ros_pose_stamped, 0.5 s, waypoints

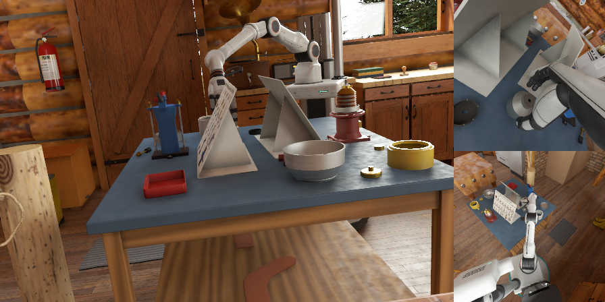R 830 -178 820, -1 -1 -100, 85 53 -1, 95, tips 21 9 177, 33 125 178, 9 125 178, -14 57 94, -30 55 85. Base. Camera 2383 524 1097, -88 -41 -23, -40 91 -11
pose: {position: {x: 0.8295, y: -0.1779, z: 0.8195}, orientation: {x: -0.484, y: -0.875, z: 0.005, w: 0.000}}
gripper: {position: 0.0951}
thumb: {thumb_x: 0.0213, thumb_y: 0.0085, thumb_z: 0.1767}
index: {index_x: 0.0333, index_y: 0.1251, index_z: 0.1779}
middle: {middle_x: 0.0090, middle_y: 0.1248, middle_z: 0.1780}
ring: {ring_x: -0.0139, ring_y: 0.0568, ring_z: 0.0942}
little: {little_x: -0.0300, little_y: 0.0551, little_z: 0.0848}
base: {forward: 0.0000, left: 0.0000, turn_left: 0.000}

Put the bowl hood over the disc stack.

pose: {position: {x: 0.8295, y: -0.1779, z: 0.7855}, orientation: {x: -0.480, y: -0.877, z: 0.000, w: 0.000}}
thumb: {thumb_x: 0.0213, thumb_y: 0.0093, thumb_z: 0.1767}
index: {index_x: 0.0334, index_y: 0.1250, index_z: 0.1779}
middle: {middle_x: 0.0090, middle_y: 0.1253, middle_z: 0.1780}
ring: {ring_x: -0.0140, ring_y: 0.0569, ring_z: 0.0946}
little: {little_x: -0.0304, little_y: 0.0550, little_z: 0.0848}
base: {forward: 0.0001, left: -0.0005, turn_left: 0.000}
